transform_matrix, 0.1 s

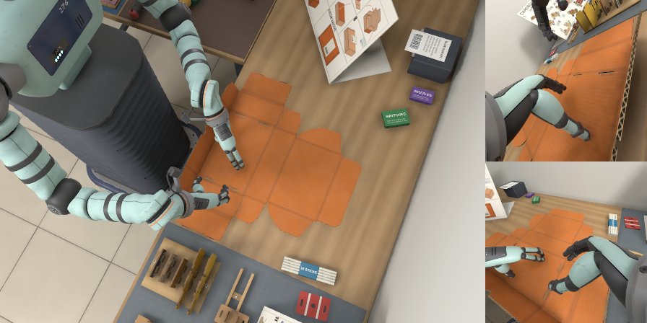R 500 -133 124, -30 63 -71, 95 11 -30, 54, tips 12 6 104, 18 73 105, 4 73 105. L 480 -10 32, 9 -6 -99, -82 56 -11, 81, tips 13 10 103, 18 -88 105, 4 -90 105. Base. Camera 808 -355 1212, -23 27 -94, 90 43 -9
right matrix: 0.114 0.947 -0.301 0.500 0.766 0.109 0.633 -0.133 0.632 -0.303 -0.713 0.124; gripper: 0.054; thumb: 0.012 0.006 0.104; index: 0.018 0.073 0.105; middle: 0.004 0.073 0.105
left matrix: -0.561 -0.823 0.089 0.480 -0.828 0.558 -0.061 -0.010 0.001 -0.108 -0.994 0.032; gripper: 0.081; thumb: 0.013 0.010 0.103; index: 0.018 -0.088 0.105; middle: 0.004 -0.090 0.105
base: 0.000 0.000 0.000

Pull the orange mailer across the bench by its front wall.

right matrix: 0.247 0.913 -0.325 0.518 0.701 0.064 0.711 -0.147 0.670 -0.403 -0.624 0.127; thumb: 0.012 0.005 0.104
left matrix: -0.487 -0.867 0.102 0.469 -0.873 0.483 -0.061 -0.016 0.004 -0.119 -0.993 0.028; thumb: 0.013 0.010 0.104; index: 0.018 -0.089 0.104
